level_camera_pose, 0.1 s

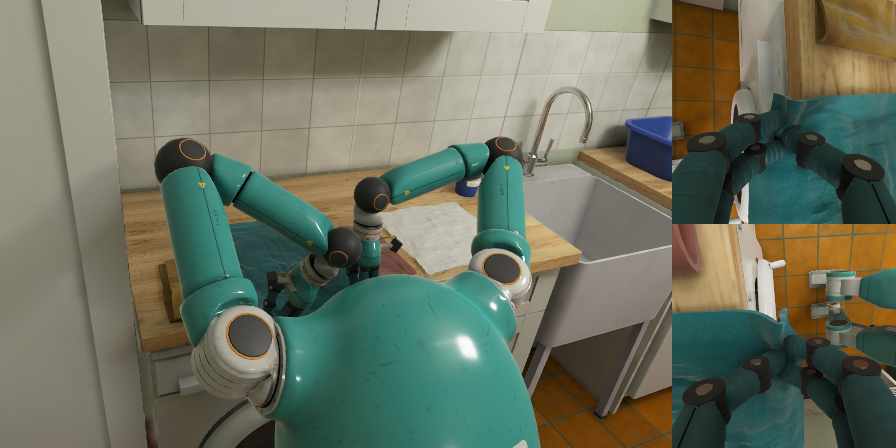R 118 709 943, 0 100 -7, 40 -7 -92, 0, tips 0 -7 145, 12 8 148, -12 2 145. L -65 708 856, -54 83 16, -29 -36 89, 0, tips 0 7 145, 12 -8 148, -12 -3 145. Camera 738, 5 49 87, 99 -10 0
R530677486500600493540493408000t500500500i500500500m500500500 L484677464446583516471464589000t500500500i500500500m500500500

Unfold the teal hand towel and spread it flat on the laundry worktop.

R530677485500600493540494408029t500479500i500519499m500523501 L484676464446583516471464589029t500521500i500481499m500479502
